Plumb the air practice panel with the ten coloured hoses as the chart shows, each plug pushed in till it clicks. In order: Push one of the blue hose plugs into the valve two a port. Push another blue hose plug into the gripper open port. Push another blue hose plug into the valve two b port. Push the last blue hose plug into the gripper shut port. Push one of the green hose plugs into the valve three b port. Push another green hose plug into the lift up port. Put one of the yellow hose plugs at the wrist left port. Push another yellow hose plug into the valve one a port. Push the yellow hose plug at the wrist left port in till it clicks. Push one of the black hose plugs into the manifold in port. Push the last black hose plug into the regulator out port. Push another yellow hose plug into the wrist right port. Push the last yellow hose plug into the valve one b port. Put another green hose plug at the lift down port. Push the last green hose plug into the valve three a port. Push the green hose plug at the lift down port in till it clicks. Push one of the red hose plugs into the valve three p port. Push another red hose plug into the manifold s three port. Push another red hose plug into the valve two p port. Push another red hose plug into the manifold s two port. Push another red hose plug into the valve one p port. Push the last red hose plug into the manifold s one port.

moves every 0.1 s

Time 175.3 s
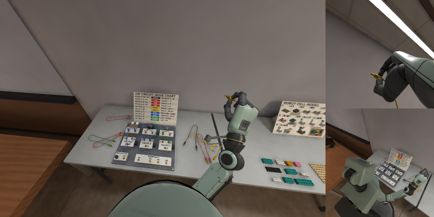C544 R581582349515501599529404496000t523542629i525567631m508554575r486552567e518669254 E503544

hold
hold
hold
R498507500
R496517501
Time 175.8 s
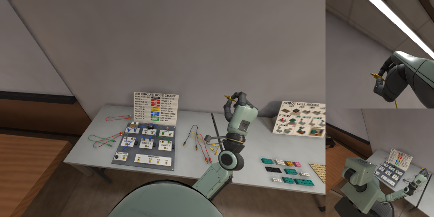C544 R581582349515501599529404496000t523542629i525567631m508554575r486552567e517670253 E503544

R495526502499500500500
R494534502498500500500
R492545503494498500500
R490553504489496501500
R488554505485495502500t502511495i502490495m500500501r500500501
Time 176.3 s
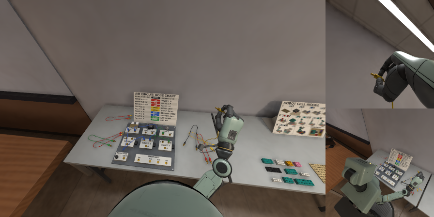C544 R576605351513510599530405506000t523542629i525567631m508554575r486552567e506671245 E503544

R485552507481494502500t502513494i502488494
R479543509479493502500t502515492i502486492
R474534511478493501500t502517490i502484490
R471527513477494500500t503519489i503482489
R469522514476494500500t503520488i503481488
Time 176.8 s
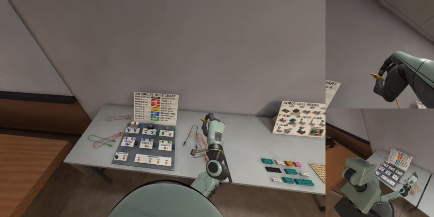C544 R563629356501547588529415545000t523542629i525567631m508554576r486552567e503671242 E503544

R468520515475494499500
R467521516474495497500i504482488
R466521517473495495500
R465521517472496493500
R466521516473497491500
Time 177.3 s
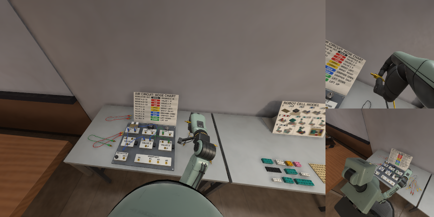C544 R545643364499584555519446582000t523542629i525567631m508554576r486552568e510670254 E503544

R467519515476498490500
R468518515478499489500
R469518514480499487500
R469518514482499486500
R469519514485500485500
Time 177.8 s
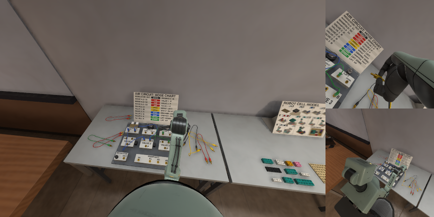C544 R528655370520596517509481598000t524542629i525567631m508554576r486552568e508667272 E503544

R468519514487500484500
R467520513488500482500
R464522514491500480500
R462524515493500479500t502519490i503483490
R460524515496499479500t502520488i504482488
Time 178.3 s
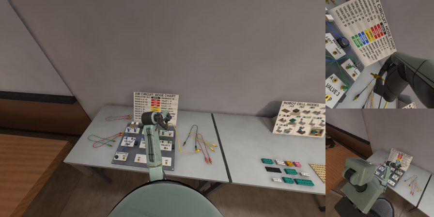C544 R512665377549587498507498600000t524542629i525567632m508554576r486552568e496664279 E503544

R459526515499498479500
R459527515501498480500i503481487
R460527515503498483500i504481488
R462527515504497486500
R463526515504497489500
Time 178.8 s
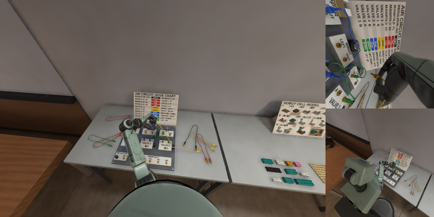C544 R491678385578563499504496600000t523542629i524567632m508554576r486552568e483661281 E503544

R465526514503498492500
R467526513503498495500
R471527511502498498500
R476526510
R484525507
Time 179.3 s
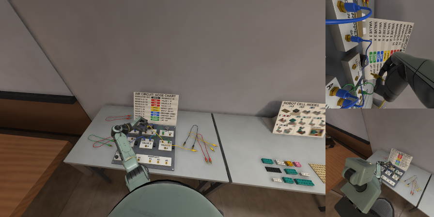C544 R472694393585552504501491600000t523542629i524567632m508554576r486552568e472655289 E503544

R492523503500500501500
R498519501
R500513500
R500507500t502519490i504483489
R500502500t502514492i503487492m500500499r500500499
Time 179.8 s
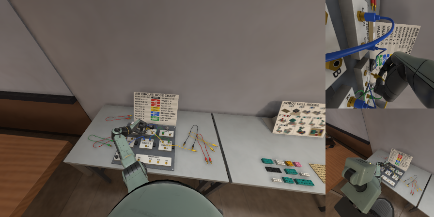C544 R470703394585552504501491600000t523542629i524567632m508554576r486552568e470652292 E503544

Rt501510495i502491495
hold
hold
hold
hold
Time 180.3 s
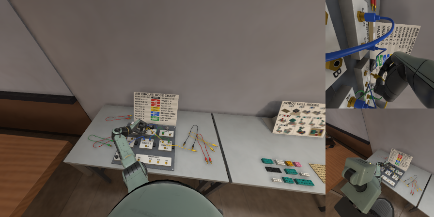C544 R470703394585553504501491600000t523542629i525567632m508554575r486552567e470652291 E503544

hold
R500502501495500500500
R500505502490501500500
R500506501493501500500i501490494m500500501r500500501
R500505500
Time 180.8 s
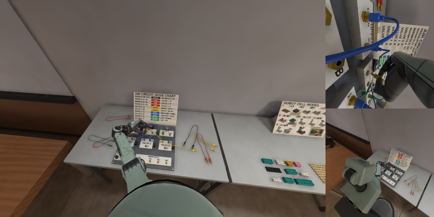C544 R470705394585552499501500600000t523542629i524567632m508554575r486552567e469649295 E503544

R500505499
R500503500i502491495
R500503500
R500504500
R499504500t502512494i502489493
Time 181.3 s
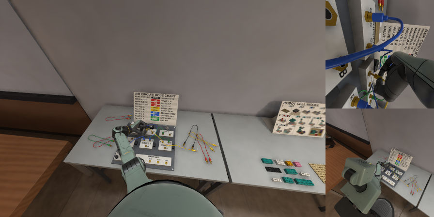C544 R470706395585553499502500600000t522542629i525567632m508554576r486552567e468649296 E503544

Rt502514493i502487492
Rt503516492i503485491
Rt504517490i504483489
Rt504519489i504482488
R500504500t504520488i504481487
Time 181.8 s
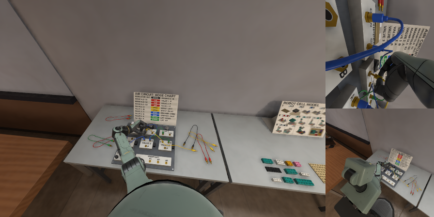C544 R469706395585553499501500600000t522542629i524567632m508554576r486552567e468649296 E503544

hold
Rt504518490i504482489
Rt503515492i503486491
Rt503512494i503488493
R497504500t503510495i502490494
R495504499t502509496i501491495
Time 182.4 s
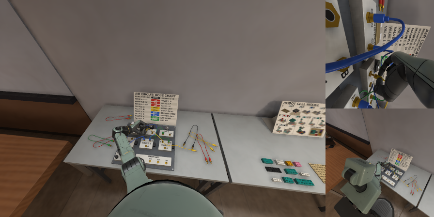C544 R469707395585553499501500600000t522542629i526567632m508554576r486552568e468648296 E503544

R494503499t502508496
R495504500i501492496
R497505500t503507496i501493496
hold
Rt502507497
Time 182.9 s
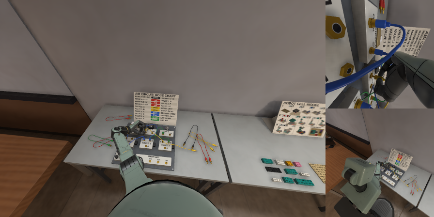C544 R467708395585553499501500600000t522541629i525567632m508554576r486552568e466647297 E503544

R500503499t502507497i501494497
hold
hold
Rt502506497
hold
Rt502509496i501493496m500499501
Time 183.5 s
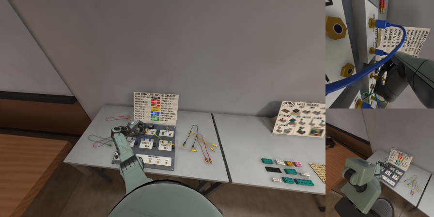C544 R467708394585553499501500600001t523541629i525567632m508554576r486552568e466647297 E503544

R500504500t503515493i503487493m500499502r500499502
R499505500t503521489i504482488r500499501
R499506499i503481488m500501500
R499508499t504521488i501480486r500500499
R500509500i503480487
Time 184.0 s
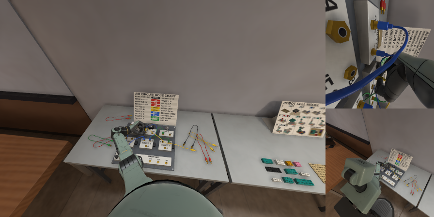C544 R467709395585553499502500600000t521542629i525567632m508554577r486551568e465646299 E503544

R500511499499500500500m500500499
R501512499
R501512500t504520489
R501511500
hold
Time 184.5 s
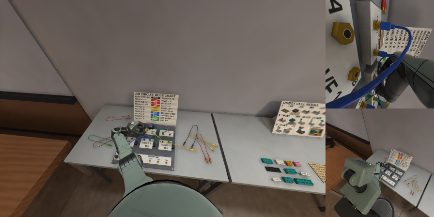C544 R466710395585553498502500600000t519542628i525567632m508554576r486551568e464645300 E503544

R501509500
hold
hold
R501504500
R501501500
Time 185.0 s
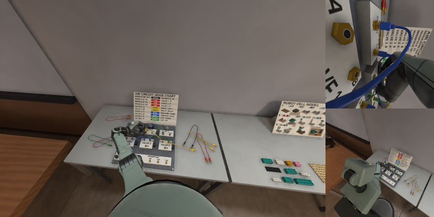C544 R466710395584554498502500600000t519542628i525567632m508554576r486551568e465645299 E503544

R501499500
R501498500
R501497500
R500497500
hold
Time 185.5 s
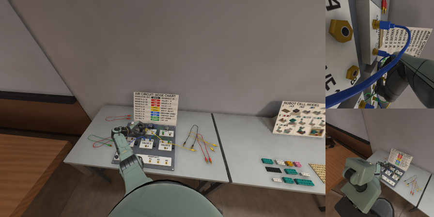C544 R467710394585553498502501600000t520542629i525567632m508554576r486551568e466646298 E503544

hold
hold
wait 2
R500501500
R500504500
R500507500
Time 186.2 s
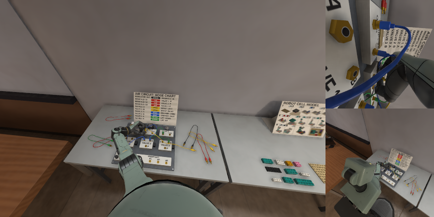C544 R467710395585553498502500600000t520542629i525567632m508554576r486551568e465645299 E503544

R500509500
R500510499
hold
hold
R501509500
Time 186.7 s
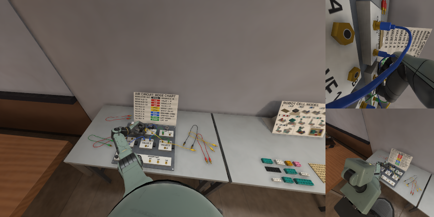C544 R466710395585553499502500600000t518542628i525567632m508554576r486551568e464645300 E503544

hold
hold
R501506499t505516492i503484490
R501504499t502505498i501494497
R501502500t500499500i501500500
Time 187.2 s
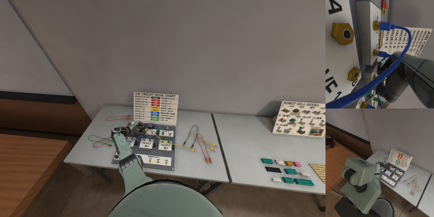C544 R466710395585553498502500600000t518541629i525567632m508554576r486551568e465645299 E503544

R501501499i500501500
R500501499t500499500i500502500
R499499499t500499500
R495492499t500497500i500504500
R491483499t501493500i499508499m500499504r500499503
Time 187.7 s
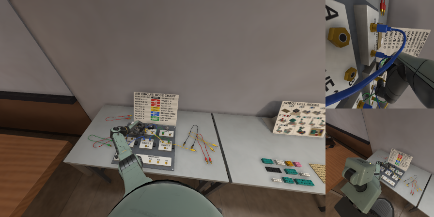C544 R465707394585553498502501600005t518538629i525570632m508554576r486551568e465646298 E503544

R495474497500502501500t503493501i499509499m500500507r500499506
R505470495500505503500t503496500i499506499m500500507r500499506
R519472492501508504500t502500500m500500507r500499507
R530476490501509505500t501502499m500499506r500499506
R539480488501511506500t501502500m500499505r500499505
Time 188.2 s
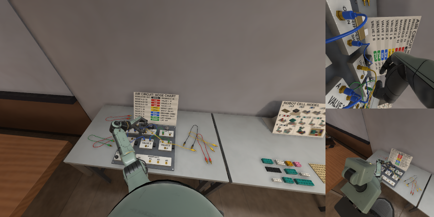C544 R471694391580559491511500599012t521534629i524577631m508553586r486549577e470651293 E503544

R549483485502513507500m500499503
R556488482503515509500
R559494481503515509500m500500501
R560498481503515508500
R560500481504514508500
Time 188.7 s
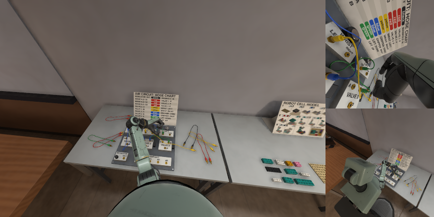C544 R503689379562574475539498592011t522535629i524578631m508552589r486549580e486660286 E503544

R559500481505514508500
R559500481505513508500
R559500480505513507500
R559502480506513506500
R557505481506511506500
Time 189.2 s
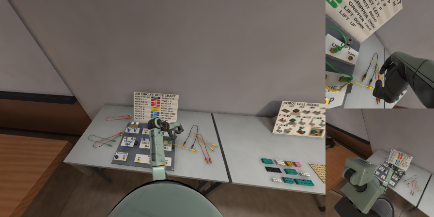C544 R532690369545584470559497581011t522535629i524578631m508553589r486549580e500665277 E503544

R555510481506510505500
R550515482506509504500
R543519485505508503500
R534522488504505502500
R525526491503503501500
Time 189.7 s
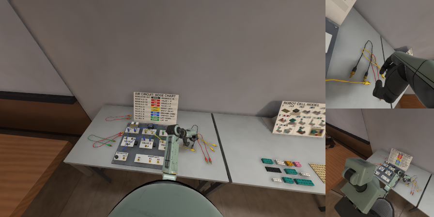C544 R558701359532591473572496569011t522535629i524578631m508553589r486549580e507668269 E503544

R516525495502502500500
R507523498
R502519499
R501514500
R500508500
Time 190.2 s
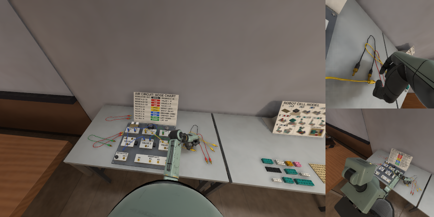C544 R562711358531591474573495568011t522535629i524578631m508553589r486549580e508668266 E503544

hold
hold
R500500500
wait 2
R503507496
R506514493
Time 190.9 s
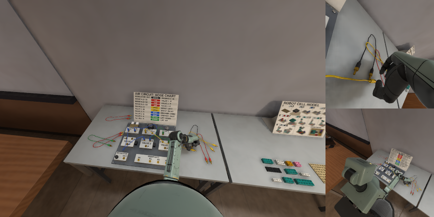C544 R563713357531591474573495568011t522535629i524578631m508553589r486549580e508669265 E503544

R507518492
R507519493
R504518495
R502515498
R501511499
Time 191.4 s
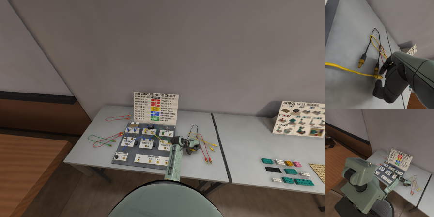C544 R565723354531591474573495569011t522535629i524578631m508553589r486549580e508669262 E503544

R500507500
R500504500
hold
hold
Rt501501500i500498500
Rt500504500i500495500
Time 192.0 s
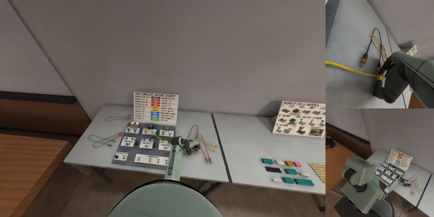C544 R565724355532591474573494569010t522536628i524577631m508553589r486549580e508669262 E503544

hold
Rt500504500i500495500
Ri501495500
Ri501495500
R499503500t500497500i500499500
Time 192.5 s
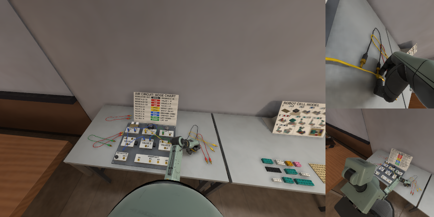C544 R565724355532591474573494569003t522540629i524571631m508553589r486549580e508669262 E503544

R499505499t501504497i501494497m500500498r500500498
R499506499t502512493i502489493m500499496r500500496
R499506499t503518491i503484491
Rt502515493m500500496r500500497
R499501500t502516493i502484492m500500496r500500497
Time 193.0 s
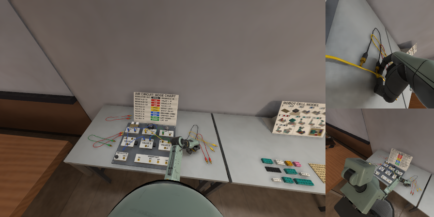C544 R565724355532591475573494568000t522542626i530568629m508552584r486549575e508669263 E503544

R499497499m500500496r500500497
R500491499t503516493i499484491m500500496r500501497
R500485500t504514494i502484491m500500496r500501497
R500483500t503510496i502488494m500500496r500501497
R500485500t503506498i502492496m500500497r500501497
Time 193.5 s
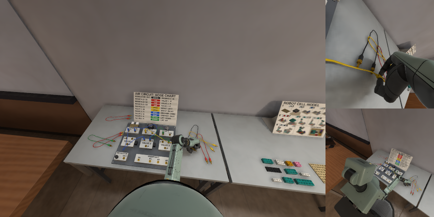C544 R565718355532591474573494569000t521542627i524568631m508552578r486550570e508669262 E503544

R500491500m500501497r500501497
hold
Rm500502499r500501498
hold
hold
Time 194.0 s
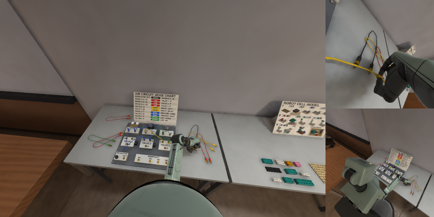C544 R565716354532591474573495569000t523542628i525568631m508554576r486552567e508669262 E503544

R498490501
R494480502
R486473503t502508497i501492495
R478470504t502510496i501490494
R471465506t502511495i502488493
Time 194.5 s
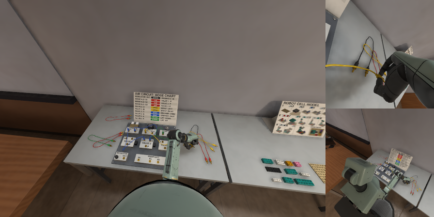C544 R558703356532591474572494569001t523541628i524568631m508554576r486552567e507669263 E503544

R465461507501501501500t502513494i502487492
R463459507504502503500t502515492i503485490
R461458507506503505500t503517491i504483489
R459460508508504507500
R457464508511504509500t503519491i504481488
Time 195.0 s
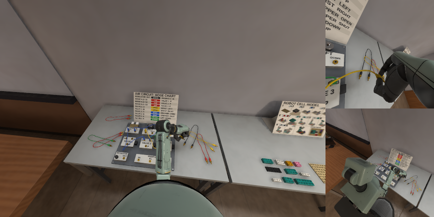C544 R536681361523596485576491564001t523541628i524568631m508554576r486552567e503667270 E503544

R454472509513505510500
R450480509514506511500
R447486509516507511500
R446489509518507512500
R446491509518507513500
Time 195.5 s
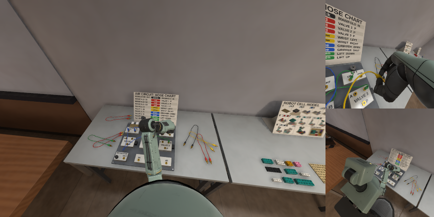C544 R507672367504599514585490552000t523542628i524568631m508554576r486552567e498667270 E503544

R446492509518507514500
R445493509519507514500
R445494509519507513500
R446497509519507513500
R446501509519507513500
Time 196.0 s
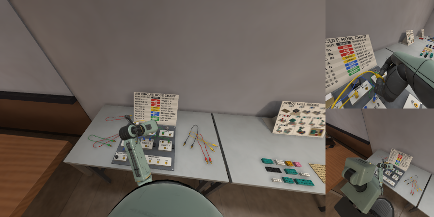C544 R476668374485586549593495536000t523542628i524568631m508554576r486552567e491668266 E503544

R447511509517506512500
R450521508515505511500
R452528508514505510500
R453531508513504508500
R453532508510503507500
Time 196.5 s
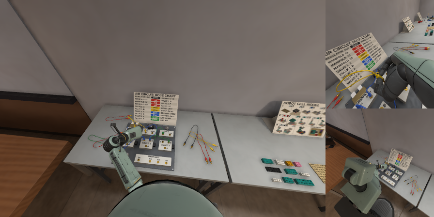C544 R448680379478566572597503526000t523542628i524568631m508554576r486552567e486667264 E503544

R454532508507502505500
R458530507504501503500
R464528506502500502500
R471527506
R477525504
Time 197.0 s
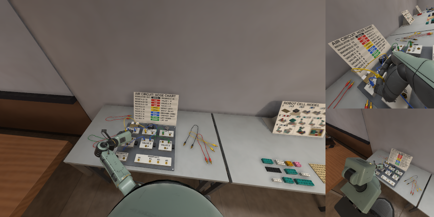C544 R428696383477560577597506524000t523542628i524568631m508554576r486552567e475663270 E503544

R487523502
R494522501
R498517501
R500512500t502520490
R501506499t502518491i504482489
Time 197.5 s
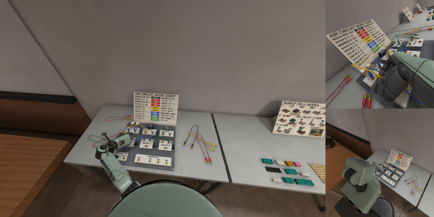C544 R425706384477560576597506524000t523542628i524568631m508554576r486552567e471661272 E503544

Rt501514493i503486492m500500499
R500500500t501510496i502489495m500500498r500501499
Rt501509496m500500499
hold
Rt502510496i502489494m500500501r500500501
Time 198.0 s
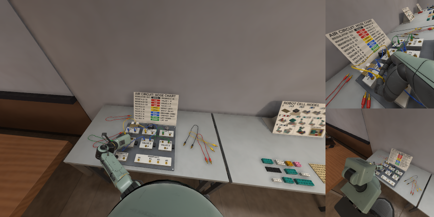C544 R425706384477561576597506525000t522542629i524568632m508554575r486553566e471661272 E503544

hold
hold
R500502500500501501500
R500505499500501502500
R500506499
